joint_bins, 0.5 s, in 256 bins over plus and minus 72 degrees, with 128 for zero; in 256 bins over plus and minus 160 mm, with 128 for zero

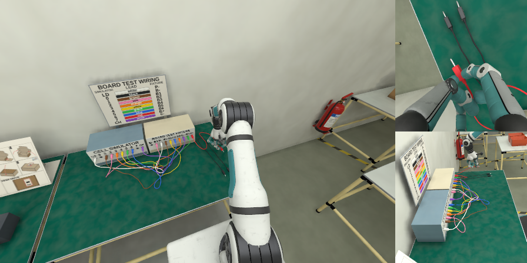R joints 16 55 74 -9 65 -28, 618 -204 953, -27 -8 -96, 92 27 -28, 39, tips 0 28 100, 11 -1 143, 16 22 109, -16 22 108, -12 -2 143. Torso joints 780. Base. Camera 22 158 1732, 69 -24 -68, -32 -95 0

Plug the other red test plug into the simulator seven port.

101 114 152 122 103 80 64 128 128 128 128 128 128 128 128 128 128 128 128 128 128 128 128 128 128 128
